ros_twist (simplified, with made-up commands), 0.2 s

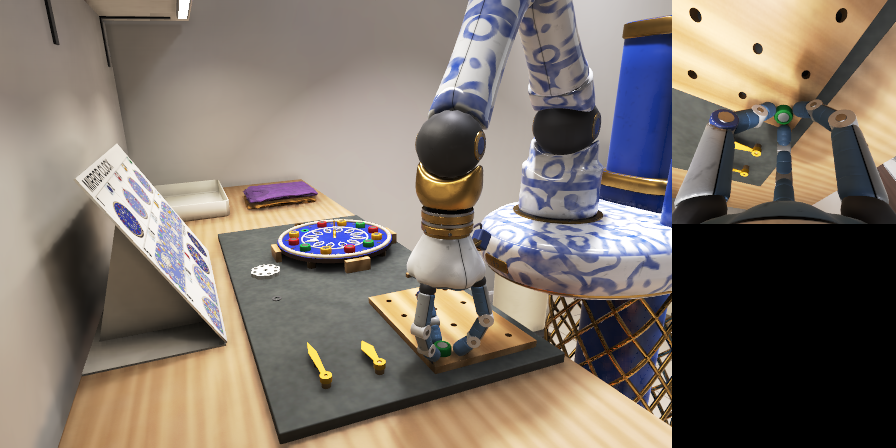R 461 229 860, 0 0 -100, 6 100 0, 25, tips 0 -19 147, 18 10 146, -19 11 146. Base. Camera 741 656 1176, -30 -91 -29, -94 33 -4

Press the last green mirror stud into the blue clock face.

twist: {linear: {x: 0.000, y: 0.000, z: 0.000}, angular: {x: 0.00, y: 0.00, z: 0.00}}
gripper: {position: 0.017}
thumb: {thumb_x: 0.000, thumb_y: 0.017, thumb_z: 0.000}
index: {index_x: -0.016, index_y: -0.008, index_z: 0.000}
middle: {middle_x: 0.015, middle_y: -0.007, middle_z: 0.000}
cmd_vel: {linear: {x: 0.000, y: 0.000}, angular: {z: 0.00}}
